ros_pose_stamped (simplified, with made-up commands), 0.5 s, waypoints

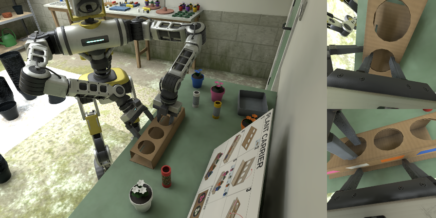R 424 111 28, 47 43 -77, 68 -73 0, 110. L 431 192 50, -12 -11 -99, 72 67 -16, 46. Base. Camera 1078 -55 664, -74 28 -62, 38 93 -3
right_pose: {position: {x: 0.4242, y: 0.1110, z: 0.0278}, orientation: {x: -0.877, y: -0.342, z: -0.314, w: 0.124}}
right_gripper: {position: 0.1100}
left_pose: {position: {x: 0.4308, y: 0.1915, z: 0.0496}, orientation: {x: -0.400, y: -0.913, z: 0.075, w: 0.034}}
left_gripper: {position: 0.0461}
base: {forward: 0.0000, left: 0.0000, turn_left: 0.000}

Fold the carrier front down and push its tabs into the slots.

right_pose: {position: {x: 0.4304, y: 0.1149, z: 0.0218}, orientation: {x: -0.878, y: -0.336, z: -0.318, w: 0.123}}
left_pose: {position: {x: 0.4311, y: 0.1927, z: 0.0387}, orientation: {x: -0.400, y: -0.915, z: 0.048, w: 0.024}}
left_gripper: {position: 0.0517}
